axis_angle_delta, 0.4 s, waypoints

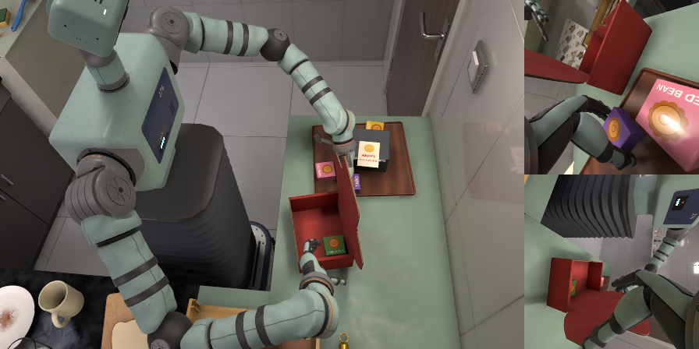R 475 -251 1016, 52 43 -74, -64 77 0, 81, tips 13 -10 103, 18 89 104, 3 90 105. L 531 78 824, 27 2 -96, -8 100 0, 66, tips 13 0 105, 18 -79 106, 3 -79 105. Base. Camera 472 -558 1873, -17 52 -84, 98 13 -12

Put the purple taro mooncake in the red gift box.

right position: 0.0 0.0 0.0
left position: 0.0 0.0 0.0; rotation: 0.10 0.11 -0.99 0.5; gripper: 5.6; thumb: 0.0 -0.5 0.0; index: 0.0 0.5 0.0; middle: 0.0 0.7 0.0
base: 0.0 0.0 0.0
